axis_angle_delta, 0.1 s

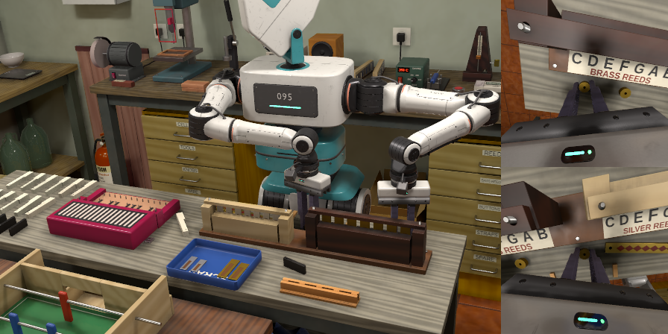R 337 134 15, 0 0 -100, -30 -95 0, 24. L 336 396 16, 0 0 -100, 30 -95 0, 25. Base. Camera 1779 690 906, -81 -41 -41, -42 91 -8

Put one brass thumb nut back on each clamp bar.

right position: 0.0 0.0 0.9; rotation: 0.00 0.00 1.00 0.5; gripper: 0.0
left position: 0.0 0.0 0.7; rotation: 0.33 -0.89 -0.31 0.1; gripper: 0.1
base: 0.0 0.0 0.0
